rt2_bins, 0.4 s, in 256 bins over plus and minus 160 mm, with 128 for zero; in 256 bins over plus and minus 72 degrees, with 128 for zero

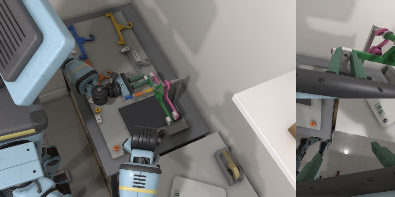R 376 -301 1081, 0 1 -100, 43 -91 -1, 110. L 573 70 971, 100 1 1, 1 -100 0, 20. Base. Camera 188 -583 2072, 28 43 -86, 90 -42 8

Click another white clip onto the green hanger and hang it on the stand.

0 128 128 128 128 128 128 0 128 144 116 128 128 128 254 128 128 128
